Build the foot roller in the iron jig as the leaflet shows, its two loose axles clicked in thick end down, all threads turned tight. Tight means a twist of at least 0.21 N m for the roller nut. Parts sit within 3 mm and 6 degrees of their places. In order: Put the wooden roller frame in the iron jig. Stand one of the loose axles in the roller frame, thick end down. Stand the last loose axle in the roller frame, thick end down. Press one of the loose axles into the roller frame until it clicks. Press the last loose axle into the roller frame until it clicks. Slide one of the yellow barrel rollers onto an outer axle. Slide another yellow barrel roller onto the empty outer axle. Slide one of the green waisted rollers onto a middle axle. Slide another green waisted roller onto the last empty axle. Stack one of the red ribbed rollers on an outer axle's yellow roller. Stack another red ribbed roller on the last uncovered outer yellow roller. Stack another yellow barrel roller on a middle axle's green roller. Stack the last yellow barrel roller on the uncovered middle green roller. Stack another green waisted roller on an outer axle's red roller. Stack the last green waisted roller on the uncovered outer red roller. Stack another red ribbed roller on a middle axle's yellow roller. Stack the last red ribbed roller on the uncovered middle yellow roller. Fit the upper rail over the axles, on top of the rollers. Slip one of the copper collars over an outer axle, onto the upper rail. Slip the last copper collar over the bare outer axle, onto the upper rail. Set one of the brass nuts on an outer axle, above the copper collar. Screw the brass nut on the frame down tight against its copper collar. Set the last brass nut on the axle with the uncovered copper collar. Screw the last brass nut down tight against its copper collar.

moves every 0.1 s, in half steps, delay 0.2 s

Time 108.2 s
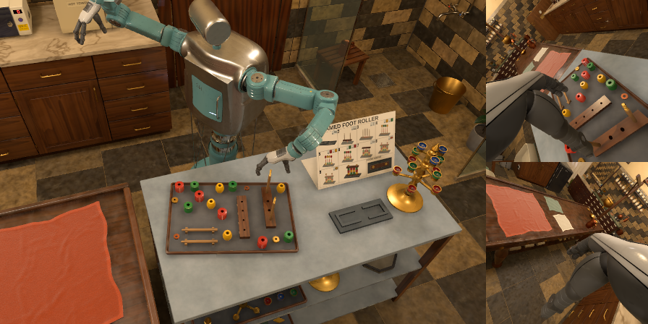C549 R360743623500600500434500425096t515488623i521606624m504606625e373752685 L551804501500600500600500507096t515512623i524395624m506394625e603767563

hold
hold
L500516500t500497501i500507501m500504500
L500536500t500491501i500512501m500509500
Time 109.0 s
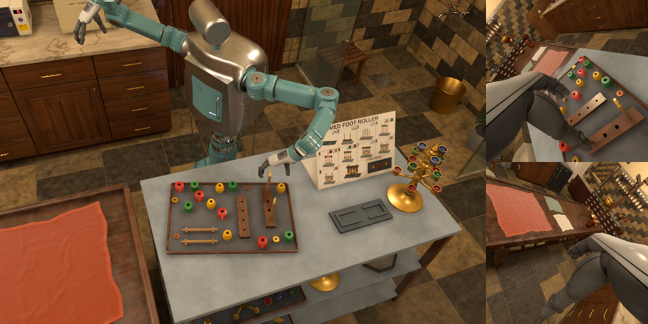C549 R360743623500600500434500425096t515488623i521606624m504606625e373752685 L552814502500600500600500507082t515503624i524408626m506404625e604767565

L501610502497502499500i500503500m500505500
L500608500
L500604500500500500500t500485499i499509499m500506499
L500598500t500496500i500502500m500502500
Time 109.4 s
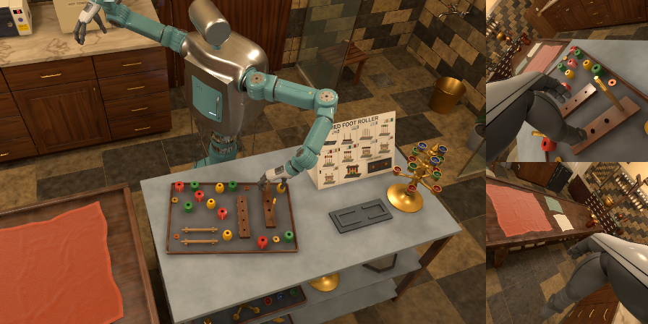C549 R360743623500600500434500425096t515488623i521606624m504606625e373752685 L552838502500600500600500506063t515492624i524415626m506414625e603770561

L502574499t500486499i500507500m500508499
L500546500t500507500i501496500m500498500
L500522500
Li500495500
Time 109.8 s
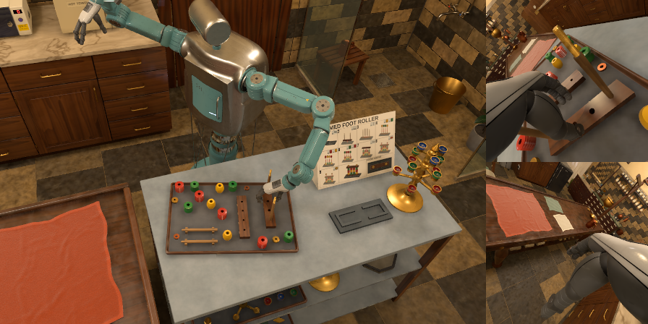C549 R360743623500600500434500425096t515488623i521606624m504606625e373752685 L553856502500600500600500506047t515482624i524420625m506419625e600773556

L500500500
hold
L500502500t500496500i500503500m500503500
L500514500t500490500i500509500m500508500
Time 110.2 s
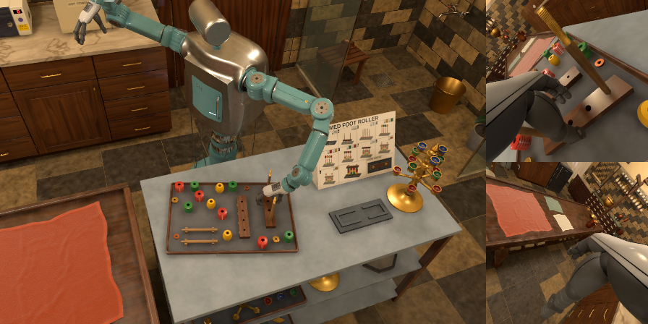C549 R360743623500600500434500425096t515488623i521606624m504606625e373752685 L552858502500600500600500506060t515491624i524416625m506416625e600773556

L498526501t500487500i500512500m500512500
L498532501t500489500i500512500m500511500
L498532501t500496500i500502500m500501500
L500520500t501484496i499507498m500507498
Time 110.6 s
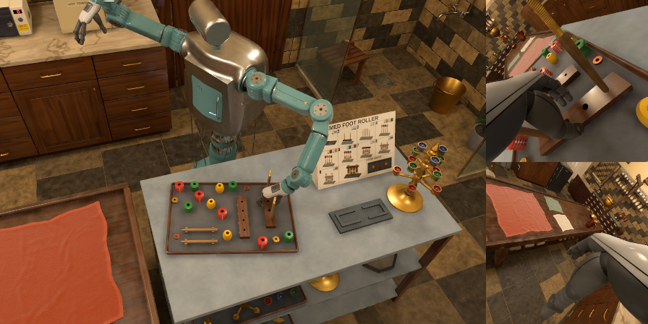C549 R360743623500600500434500425096t515488623i521606624m504606625e373752685 L552862502500600500600500506038t515479624i524427625m506426625e599774554

L501510502t501485497i499506499m500505499
Lt501485497i499508499m500507499
Lt501485497m500507498
Lt501484497i499509498m500508498
Lt502483496i499509498
Lt502481496i499510498m500508498
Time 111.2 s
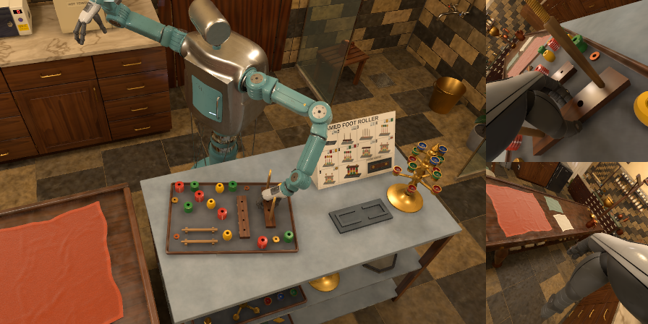C549 R360743624500600500434500425096t515488623i521606624m504606625e373752685 L552865502500600500600500506037t515478624i524427625m507427625e598775553

hold
Lt502479495i499510498m500509498
hold
L500500500t502477494i499512498m499510497
L500486500
L503468498t502475493i499513497m499511496
L515442490500496500500
L532424479500494500500t503474492m500512496
L547416469500490500500t503472492i498514497
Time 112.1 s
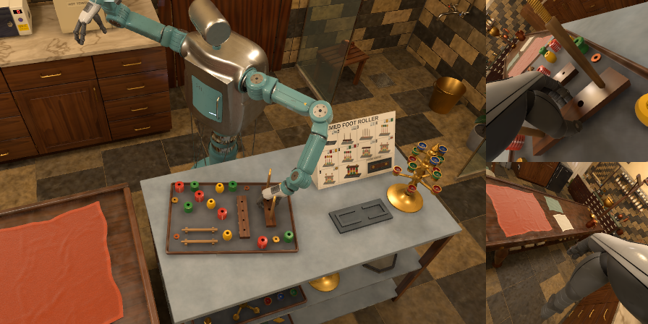C549 R360743623500600500434500425096t515488623i521606624m504606625e373752685 L553860502500600500600500506036t515478624i524427625m506427625e600773556

L555416461500488500500
L559418458500488500500t503471491i498515496m499513496
L558418461500488500500t503470490m499514496
L558420461500488500500t503469490i499516496
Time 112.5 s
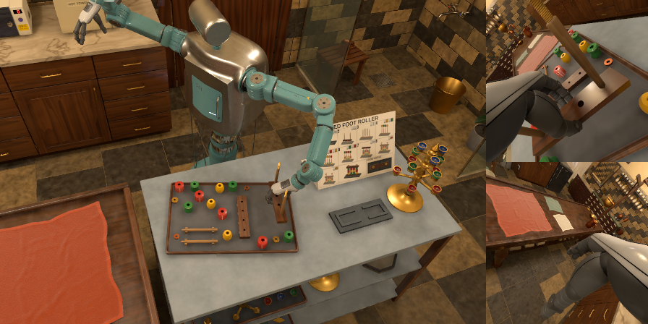C549 R360743623500600500434500425096t515488623i521606624m504606625e373752685 L563843494500600500599500514036t515478624i524427625m506427625e602770559

L555428463500488500500
L539446472500490500500t503471490
L524466482t502472491i498515497m500513496
L512484492t502473492i498514497m500512496
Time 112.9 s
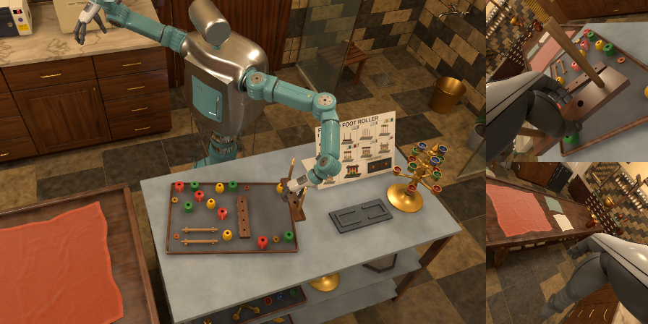C549 R360743623500600500434500425096t515488623i521606624m504606625e373752685 L576825486499600500597501523036t515478624i524427625m506427625e601770558

L503494498t502474492i498513497
Lt502475493
Lt502476493i499513497m500511496
Lt502477493 B499501501
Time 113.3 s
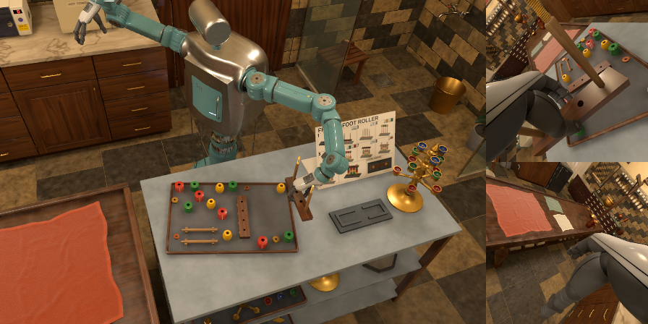C549 R360743623500600500434500425096t515488623i521606624m504606625e373752685 L577823485500600500597500524036t515478624i523427625m506427625e600770557

L500500500500498500500 B492506510
B480514526
L508500502500500500500t502475493m500512497 B468521540
Lt502473492i499514497m500513496 B462525547
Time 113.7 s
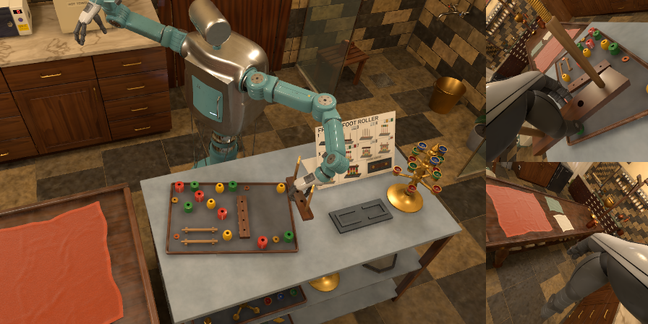C549 R362744621501600500436501423096t515488623i521606624m504606625e376752681 L583823487500600500596500527036t515478624i524427625m506427625e608770562

Lt502472492 B463525546
B472520536
Lt502473492m499513496 B485510519
hold
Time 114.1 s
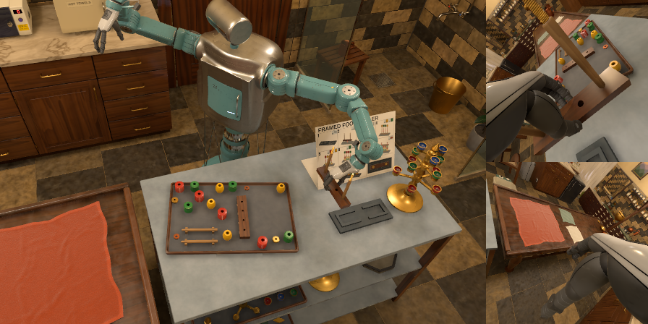C549 R387743608500600500447500415096t515488623i521606624m504606625e391752669 L624824506500600500592500539036t515478624i524427625m507427625e637770582

Lt502475493i498513497m499512496
hold
hold
hold
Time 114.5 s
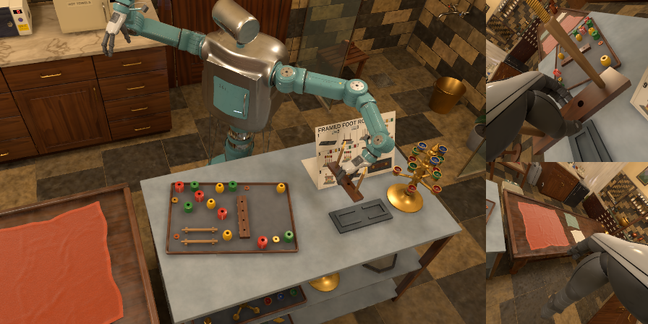C549 R389744606500600500449500414096t515488623i521606624m504606625e391752669 L628823508500600500591500541036t515478624i524427625m506427625e638770584

hold
hold
hold
L502500499500498500500
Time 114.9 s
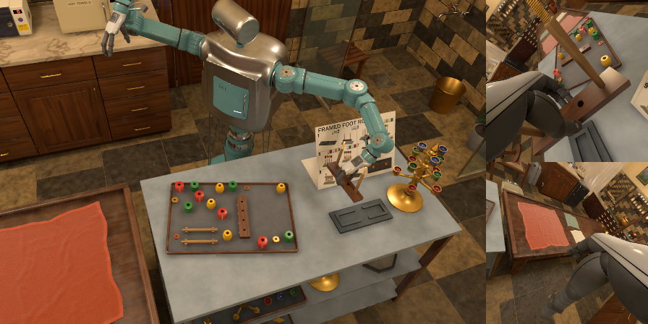C549 R389743606500600500449500414096t515488623i521606624m504606625e391752669 L628823508500600500591500541036t515478624i524427625m506427625e638770584

L503504498500490500500
L508508497500480500500
L516516494500462500500
L523524492500446500500
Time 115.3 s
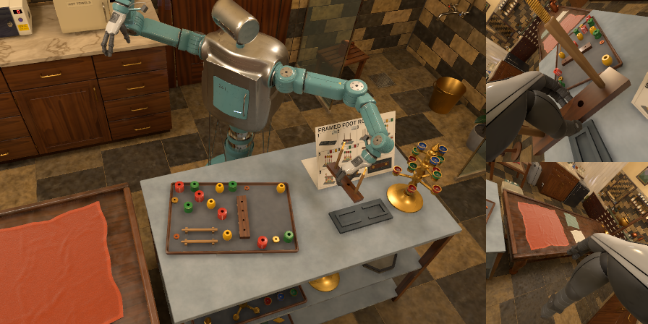C549 R389743606500600500449500414096t515488623i521606624m504606625e391752669 L629824508500600500589500546036t515478624i524427625m506427625e638769585

L527528489500438500500
L527526489500436500500
L527526489500436500500
L527528489497436499500
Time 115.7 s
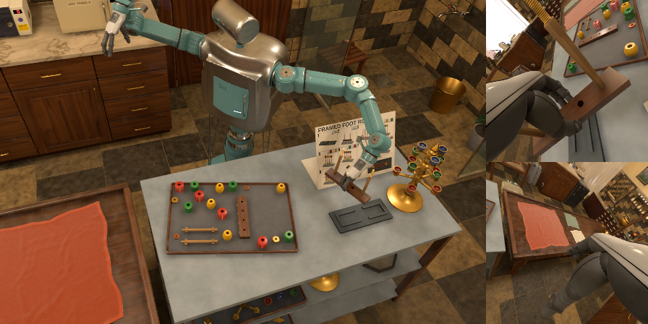C549 R389743606500600500449500414096t515488623i521606624m504606625e391752669 L634830506500600501564499577036t515478624i524427625m506427625e640766591

L530532487497436499500t503474493
L533536485500436500500
L543544481500436500500
L551554476500436500500
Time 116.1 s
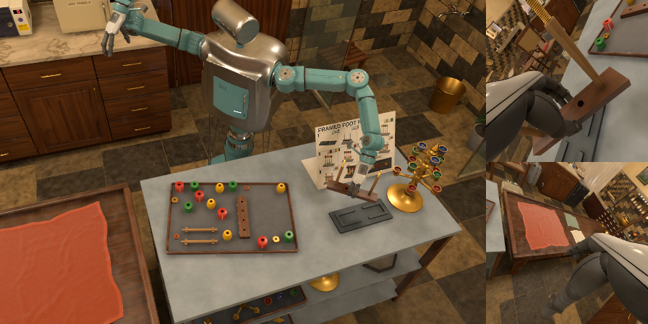C549 R389743606500600500449500414096t515488623i521606624m504606625e391752669 L641837503500600501516499599036t515478624i524427625m506427625e639760591

L563568472500442500500
L568578472497450499500
L549568479499468498500
L527550489499484498500
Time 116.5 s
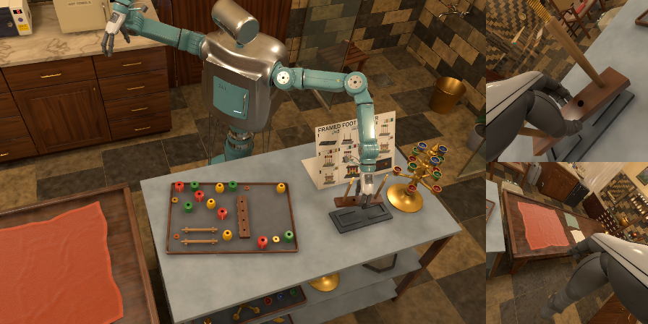C549 R389743606500600500449500414096t515488623i521606624m504606625e391752669 L652849499500600501478499598036t516478624i524427625m506427625e634761578

L512526497
L504508499
Lt502475493
hold
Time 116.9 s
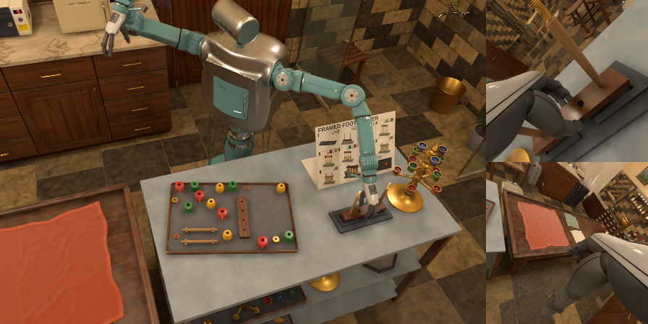C549 R389743606500600500449500414096t515488623i521606624m504606625e391752669 L657859496500600500467500594036t516478624i524427625m506427625e633766574

L500500500503500501500
L499500498510500501500
L499498496516500502500
L499498496520500501500
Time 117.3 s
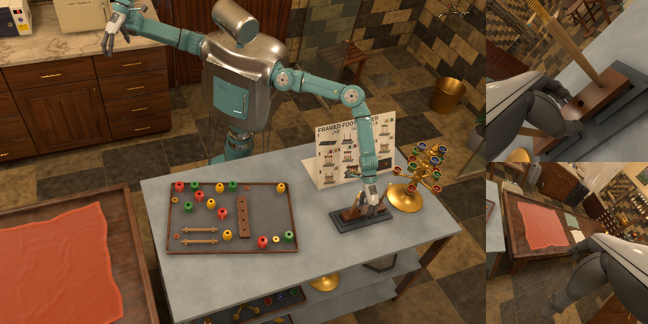C549 R389743606500600500449500414096t515488623i521606624m504606625e391752669 L657859496500600503467497594036t516478624i524427625m506427625e633767574

L497500495518500502500
L499506498513500501500
L499508498
L497506499
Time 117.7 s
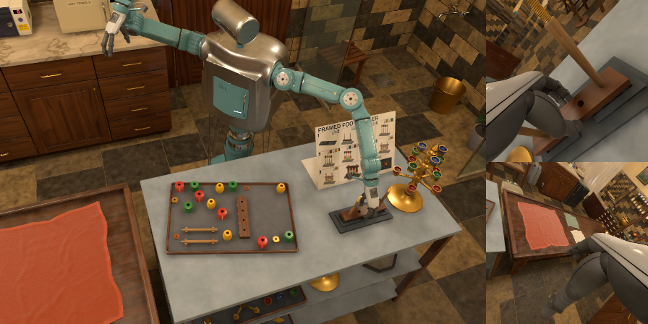C549 R389743606500600500449500414096t515488623i521606624m504606625e391752669 L656859496499599515467486593036t516478624i524427625m506427625e632771571

L494504499498500501500
L497504499499500506500
L500506500498502508500
L502506499
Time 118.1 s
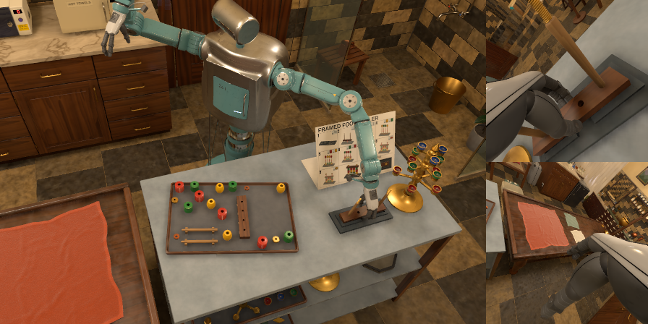C549 R389743606500600500449500414096t515488623i521606624m504606625e391752669 L656861496497599515467484593036t516478624i524427625m506427625e632772570

L502502499498500501500
L502500496
L502498496496500498500
L501502502484500494500
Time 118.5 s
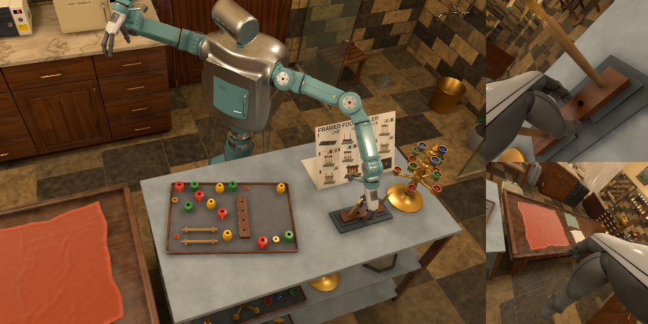C549 R389743606500600500449500414096t515488623i521606624m504606625e391752669 L656861496495599515468484594036t515478624i524427625m506427625e632774570

L500506507472498490500
L499508506478500493500
L497508502
L498506501
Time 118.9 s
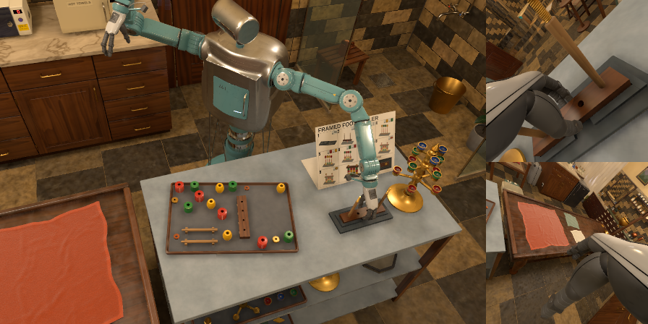C549 R389743606500600500449500414096t515488623i521606624m504606625e391752669 L656862496500600502467498595036t516478624i524427625m506427625e633770572

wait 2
Lt501487497i499506499m500506498
Lt500501500i500501500m500501500
Li500499500m500499500
L500500500t500502500i500498500m500499500
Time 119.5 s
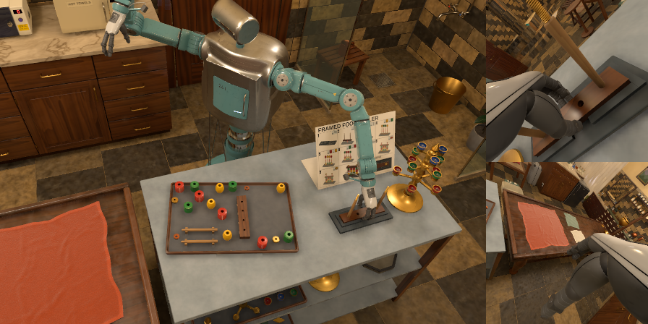C549 R389743606500600500449500414096t515488623i521606624m504606625e391752669 L656863496500600500468500595038t515479624i524427625m506427625e633770572

L500498500t500501500i500498500m500498500
L500492500t500502500i500497500m500497500
L500476500t500508500i500493500m500492500
L501456502t500507500i500494500m500493500
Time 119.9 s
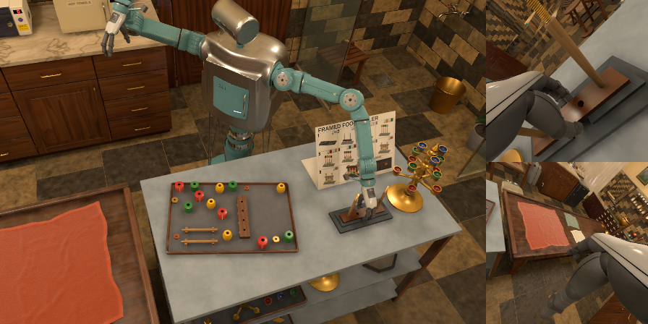C549 R389743606500600500449500414096t515488623i521606624m504606625e391752669 L656863496500600501468499595042t515482624i524424625m506424625e633769572

L500426500t500505500i500496500m500496500
L500398500
L500382500
L498378501e497436536
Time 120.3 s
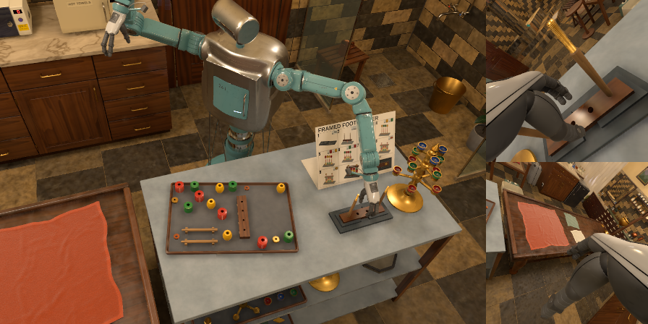C549 R389743606500600500449500414096t515488623i521606624m504606625e391752669 L656848496500600500468500595055t515488624i524419625m506418625e634760577

L497380499
L486388497501502502500
L447422492501510502500
L407462487500518500500
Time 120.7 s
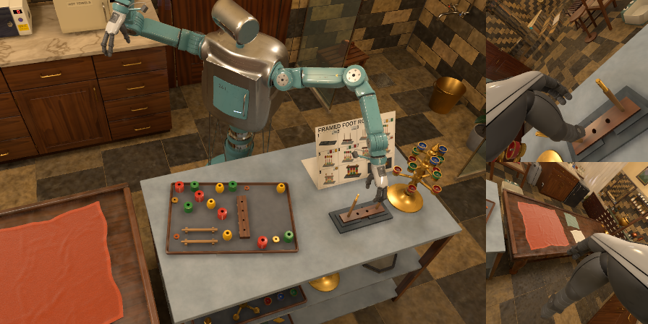C549 R389743606500600500449500414096t515488623i521606624m504606625e391752669 L655822496500600501468499595055t515488624i524419625m506418625e633748584

L386490485500524500500
L381498484500524500500
L382500485500524500500
L387500486499522503500e482484476
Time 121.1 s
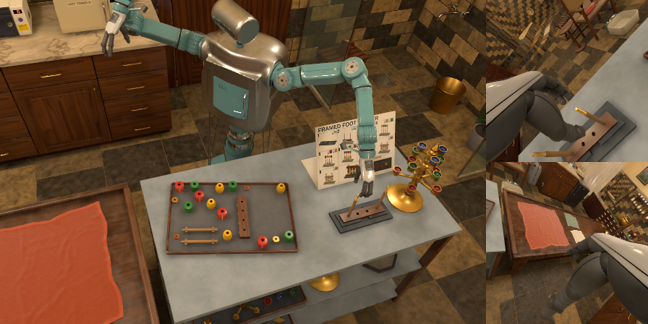C549 R389743606500600500449500414096t515488623i521606624m504606625e391752669 L633817493500600501483499599055t515488624i524419625m506418625e629741583

L413500488499518503500
L442502493500512500500
L472502497
hold
